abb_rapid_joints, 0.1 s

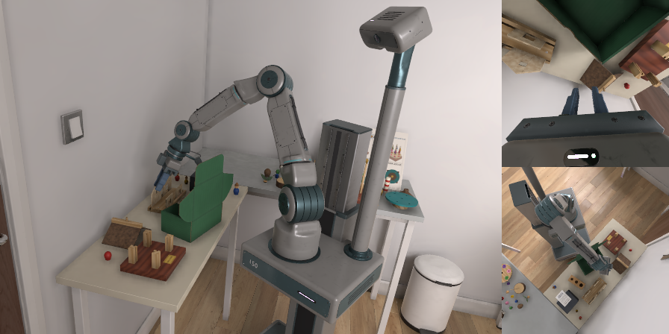R joints 117 31 44 111 -2 29 -51, 212 -505 162, 39 -20 -90, 47 89 0, 24. Torso joints 483. Base. Camera 953 547 758, -71 -60 -37, -67 74 9
MoveAbsJ [116.7,31.0,44.4,110.9,-1.7,29.1,-50.8], vmax, fine, tool0;
g_MoveTo 24.3;
Set_torso [482.9];
Set_base [0.0,0.0,0.0];

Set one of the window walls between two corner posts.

MoveAbsJ [110.9,27.9,34.9,111.8,0.1,22.7,-37.2], vmax, fine, tool0;
